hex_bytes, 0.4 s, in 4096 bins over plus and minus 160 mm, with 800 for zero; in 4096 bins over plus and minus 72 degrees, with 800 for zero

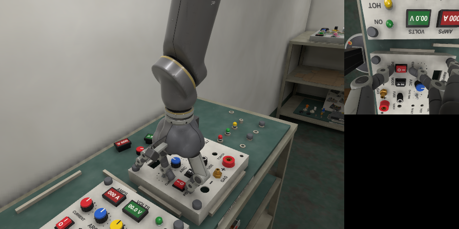R -1 419 437, -3 100 3, -76 -4 65, 38, tips 0 -32 175, 30 116 164, 0 29 178, -30 114 166. Base. Camera 501, -2 48 88, 100 5 0

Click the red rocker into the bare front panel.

80B812770800800800D0180084480080082A7E68007BC8018008437C9800800800
